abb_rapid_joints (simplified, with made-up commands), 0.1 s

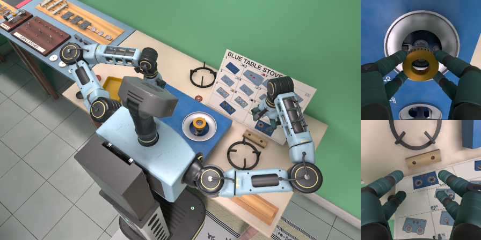R joints 105 60 -87 107 102 -103 -27, 444 -258 166, -1 0 -100, 25 97 0, 50, tips 19 -33 131, 19 33 131, -19 33 131, -19 -33 131. L joints 125 72 -108 139 -72 92 66, 317 223 125, 0 0 -100, 100 1 0, 37, tips 19 26 131, 19 -27 131, -19 -28 131, -19 27 131. Torso joints 581. Base. Camera -208 -353 1120, 41 34 -85, 60 -80 -3
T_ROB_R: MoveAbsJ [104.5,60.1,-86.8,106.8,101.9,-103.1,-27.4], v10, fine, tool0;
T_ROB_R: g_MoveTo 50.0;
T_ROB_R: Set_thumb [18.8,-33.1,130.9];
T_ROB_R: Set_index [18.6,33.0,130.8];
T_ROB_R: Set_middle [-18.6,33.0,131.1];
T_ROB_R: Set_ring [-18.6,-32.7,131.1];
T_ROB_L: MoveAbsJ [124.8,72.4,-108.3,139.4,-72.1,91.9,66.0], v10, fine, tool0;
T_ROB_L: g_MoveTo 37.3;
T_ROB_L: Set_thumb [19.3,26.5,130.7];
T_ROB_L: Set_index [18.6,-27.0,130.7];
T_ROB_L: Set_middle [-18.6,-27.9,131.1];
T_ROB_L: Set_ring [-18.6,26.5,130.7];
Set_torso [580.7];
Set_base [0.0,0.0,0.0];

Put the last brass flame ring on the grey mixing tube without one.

T_ROB_R: g_MoveTo 49.6;
T_ROB_R: Set_thumb [18.8,-33.4,131.1];
T_ROB_R: Set_index [18.6,32.7,130.8];
T_ROB_R: Set_middle [-18.6,32.9,131.2];
T_ROB_R: Set_ring [-18.6,-33.2,131.1];
T_ROB_L: MoveAbsJ [124.0,72.7,-108.8,139.5,-73.3,91.4,65.7], v40, fine, tool0;
T_ROB_L: g_MoveTo 22.5;
T_ROB_L: Set_thumb [18.9,16.0,128.1];
T_ROB_L: Set_index [18.6,-11.6,126.3];
T_ROB_L: Set_middle [-18.6,-10.6,126.3];
T_ROB_L: Set_ring [-18.6,11.0,126.2];
Set_base [0.0,0.2,0.0];
